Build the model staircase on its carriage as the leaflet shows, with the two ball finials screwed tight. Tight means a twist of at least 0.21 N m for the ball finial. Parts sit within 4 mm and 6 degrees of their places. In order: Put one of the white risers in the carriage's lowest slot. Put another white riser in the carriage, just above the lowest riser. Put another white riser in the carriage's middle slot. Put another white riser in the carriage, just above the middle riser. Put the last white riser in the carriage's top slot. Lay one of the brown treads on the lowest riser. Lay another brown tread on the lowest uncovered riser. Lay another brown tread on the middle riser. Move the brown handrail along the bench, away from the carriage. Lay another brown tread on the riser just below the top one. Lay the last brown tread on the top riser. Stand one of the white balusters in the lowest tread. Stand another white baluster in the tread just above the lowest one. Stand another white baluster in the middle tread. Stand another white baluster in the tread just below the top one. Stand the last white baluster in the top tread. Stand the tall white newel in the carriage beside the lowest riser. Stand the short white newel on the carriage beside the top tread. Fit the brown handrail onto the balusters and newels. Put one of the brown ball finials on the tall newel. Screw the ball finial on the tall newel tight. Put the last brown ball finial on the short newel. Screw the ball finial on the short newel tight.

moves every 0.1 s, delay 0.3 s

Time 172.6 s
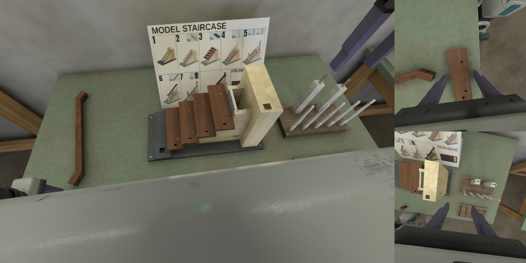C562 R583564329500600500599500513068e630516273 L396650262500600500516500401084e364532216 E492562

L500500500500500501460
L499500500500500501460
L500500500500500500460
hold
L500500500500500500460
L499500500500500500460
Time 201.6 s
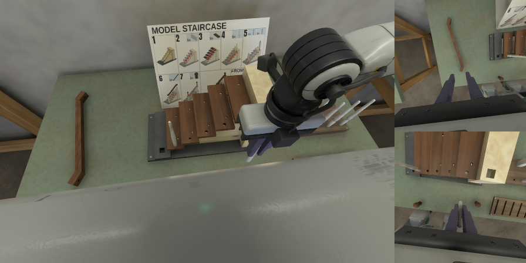C562 R532599294501600500599499511012e605520303 L395564303500600500599500513035e365522238 E492562

R454495536
R461499532
R473507523
R484514514
R493519508
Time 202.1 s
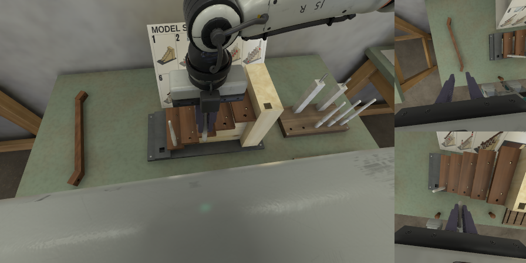C562 R503594309501600499599499511012e576518315 L395563303500600500599500513035e365522239 E492562

R497521504
R499520502
R500517501
R500510500
hold
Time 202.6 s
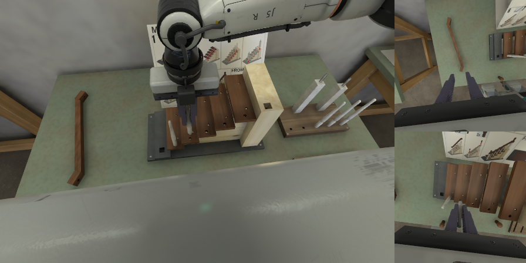C562 R494602316500600500599500511012e568522317 L395563303500600500599500513035e365522239 E492562

hold
hold
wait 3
R501501500500500501500
R501502499
R501503498500500501500
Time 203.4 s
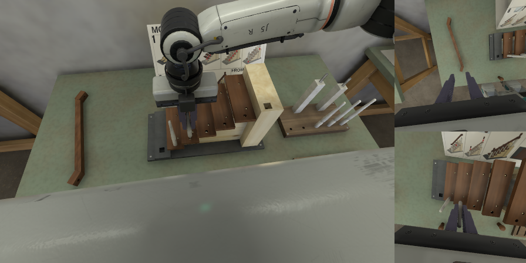C562 R494607316500600500599500511012e568525317 L395563303500600500599500513035e365522239 E492562

R500503499
R500502500
R500502501
hold
R499501500
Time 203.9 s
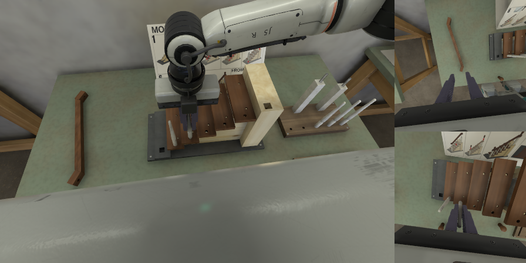C562 R494608316499600500599501511012e569526317 L395563303500600500599500513035e365522239 E492562

hold
R500501499
hold
R501501499
R501501500
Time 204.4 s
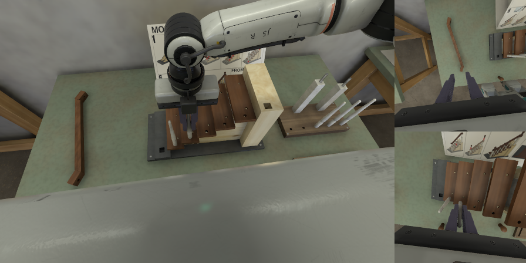C562 R494608316499600500599501511012e569526317 L395563303500600500599500513035e365522239 E492562

R500502501
hold
hold
hold
R500502500
